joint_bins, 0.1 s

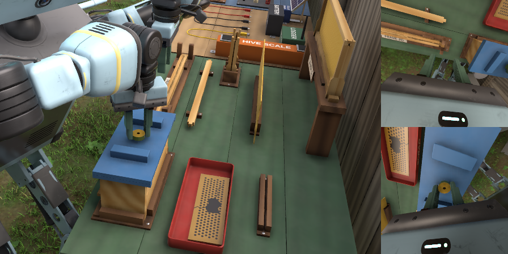R joints 145 0 -92 99 -66 85 -48, 362 88 154, 0 0 -100, -57 -82 0, 28. L joints 149 78 -75 143 -50 109 -83, 262 308 205, 0 -1 -100, 42 -91 1, 44. Torso joints 358. Base. Camera 855 -493 698, -43 70 -57, 82 57 8

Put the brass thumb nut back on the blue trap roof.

133 127 123 128 133 123 167 0 128 128 128 128 128 128 128 103 128 128 128 128
